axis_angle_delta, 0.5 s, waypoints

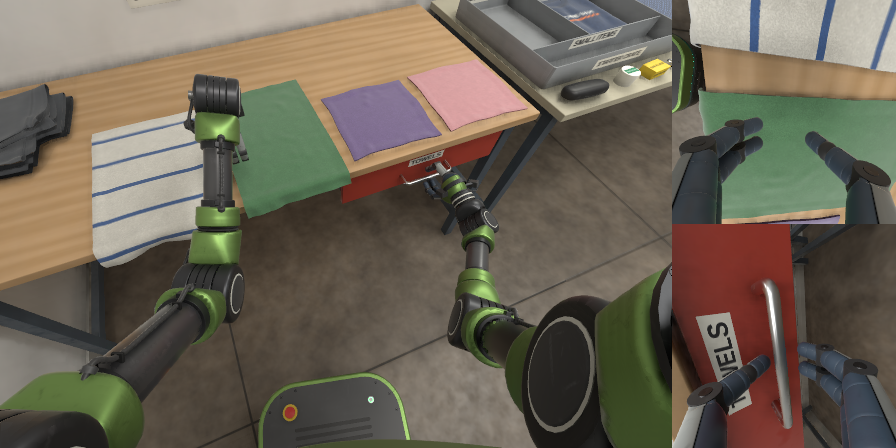R 713 -394 690, 84 21 -50, -48 -12 -87, 29, tips 0 -23 145, 12 23 146, -12 23 146. L 716 155 890, 13 4 -99, 96 25 14, 45, tips 0 32 145, 12 -31 146, -12 -30 147. Base. Head -8 58. Camera 103 -11 1468, 52 -7 -85, -14 -99 0

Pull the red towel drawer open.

right position: -0.1 0.0 0.0; rotation: -0.60 0.64 0.49 0.9; gripper: 2.0; thumb: 0.0 0.4 0.0; index: 0.0 -0.5 0.0; middle: 0.0 -0.4 0.0
left position: 0.0 0.0 0.1; gripper: 4.5; thumb: 0.0 0.0 0.1; index: 0.0 0.0 0.0; middle: 0.0 0.0 0.0
base: 0.0 0.0 0.0
head: -0.2 -0.2
